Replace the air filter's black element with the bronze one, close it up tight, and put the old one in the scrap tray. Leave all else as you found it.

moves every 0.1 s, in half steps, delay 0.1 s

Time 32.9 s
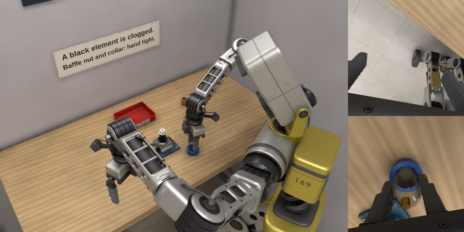C540 R522752500500600500534500406037e569668548 L470700406500600500554500584110e515655350

hold
hold
R500494500500508500500
R500482500500524500500
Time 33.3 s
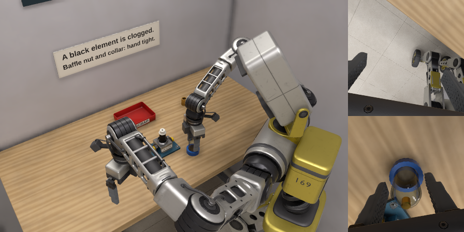C540 R522752500500600500533500406054e569668548 L470700406500600500554500584110e515655350

R500462500500548500500
R500438500500574500500
R494428499500592500500
R486428501500600500500e513448480
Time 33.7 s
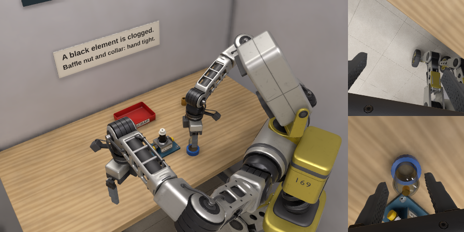C540 R522744500500600500499500400054e571663547 L470700406500600500554500584110e515655350

R467442503499602498494e498456471
R442460507499602498500
R422474510502602499494
R410480511502602499500
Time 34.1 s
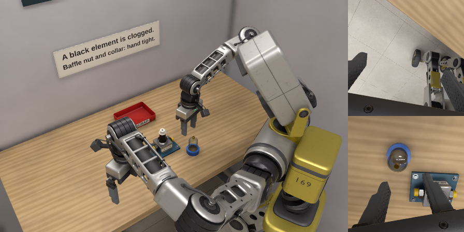C540 R515731501500600499431500428048e571655542 L470700406500600500554500584110e515655350

R412484510500602500495
R422492510500600500500
R439510509501600502500
R461534505501598502500
